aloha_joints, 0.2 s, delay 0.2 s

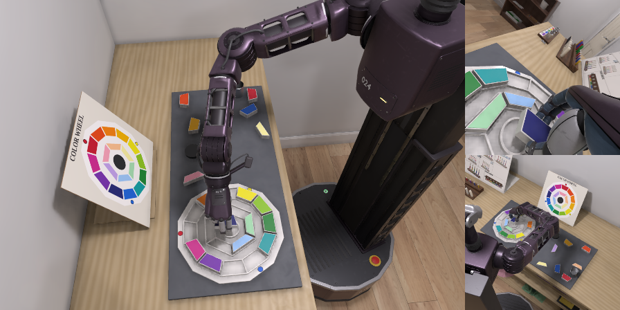R joints 75 22 -103 78 89 -33 -15, 527 36 68, -1 0 -100, 38 93 0, 27, tips 13 20 104, 20 59 105, 6 60 105, -9 35 47, -18 35 42. Torso joints 736. Base. Camera 661 407 893, -23 -54 -81, -91 41 -2
[1.306, 0.386, -1.792, 1.363, 1.556, -0.579, -0.258, 0.34, 0.013, 0.020, 0.104, 0.020, 0.059, 0.105, 0.006, 0.060, 0.105, -0.009, 0.035, 0.047, -0.018, 0.035, 0.042, 0.736, 0.000, 0.000, 0.000]

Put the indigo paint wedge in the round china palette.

[1.249, 0.038, -1.724, 0.928, 1.693, -0.639, -0.466, 0.15, 0.014, 0.032, 0.101, 0.019, 0.053, 0.104, 0.005, 0.054, 0.103, -0.009, 0.035, 0.047, -0.018, 0.035, 0.042, 0.735, 0.000, 0.000, 0.000]
